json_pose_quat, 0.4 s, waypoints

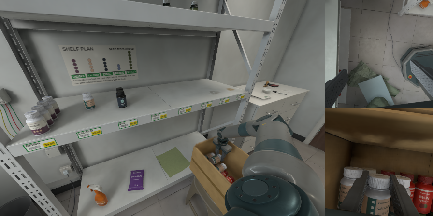R 331 -835 318, -4 -14 -99, -96 27 0, 42. L 503 549 1105, 0 0 -100, 0 -100 0, 128. Base. Head -40 28. Camera 123 -60 1107, 68 -57 -46, -64 -77 0
{"right": {"position": [0.331, -0.835, 0.318], "rotation": [0.056, 0.603, -0.795, 0.043], "gripper": 0.042}, "left": {"position": [0.503, 0.549, 1.105], "rotation": [0.000, -1.000, 0.000, 0.001], "gripper": 0.128}, "base": [0.000, 0.000, 0.000], "head": [-0.700, 0.480]}

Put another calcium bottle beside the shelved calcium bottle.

{"right": {"position": [0.343, -0.791, 0.470], "rotation": [-0.008, 0.700, -0.694, 0.166], "gripper": 0.032}, "left": {"rotation": [0.000, -1.000, 0.000, 0.000]}}
